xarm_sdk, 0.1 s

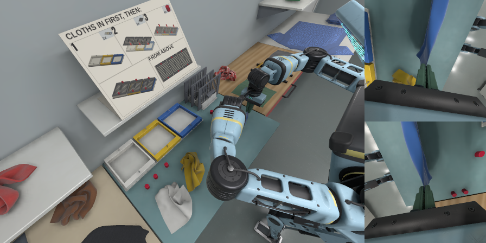R 498 -67 149, -1 0 -100, 100 0 -1, 3. L 494 156 148, -1 1 -100, -100 -1 1, 2. Base. Camera 282 596 821, 50 -42 -76, -71 -69 -9
right.set_servo_cartesian([497.9, -67.4, 148.5, -179.4, 0.1, 89.8])
right.set_gripper_position(20)
left.set_servo_cartesian([494.2, 156.2, 147.9, 179.7, 0.7, -89.7])
left.set_gripper_position(18)
base.move(0.0, 0.0, 0.0)

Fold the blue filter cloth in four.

right.set_servo_cartesian([475.4, -67.2, 158.5, -179.3, 0.2, 89.8])
right.set_gripper_position(29)
left.set_servo_cartesian([471.7, 156.5, 157.8, 179.5, 0.7, -89.7])
left.set_gripper_position(5)
base.move(0.0, 0.3, 0.0)
